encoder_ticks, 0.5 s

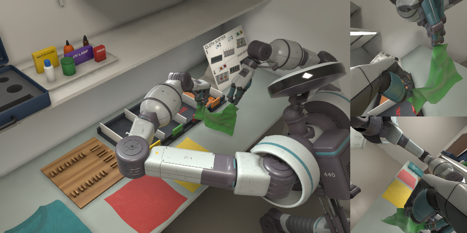R joints 115 67 -57 135 116 -66 -24, 480 -120 245, 9 13 -99, -3 99 12, 0, tips 20 45 152, 26 58 153, 7 59 154. L joints 124 39 -83 112 107 -49 -21, 640 -79 173, 2 -21 -98, -3 98 -21, 0, tips 22 -51 153, 31 -66 155, 6 -62 154. Torso joints 310. Base. Camera -143 965 1131, 53 -57 -63, -72 -69 2
3355,2807,1396,3587,3372,1293,1779,0,20,45,152,26,58,153,7,59,154,3463,2497,1102,3319,3263,1490,1813,0,22,-51,153,31,-66,155,6,-62,154,310,0,0,2048

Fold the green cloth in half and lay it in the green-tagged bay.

3326,2850,1384,3602,3391,1242,1756,0,24,67,144,29,43,147,7,53,150,3498,2438,1052,3326,3204,1439,1906,0,24,-75,143,29,-49,148,6,-55,150,310,0,0,2048
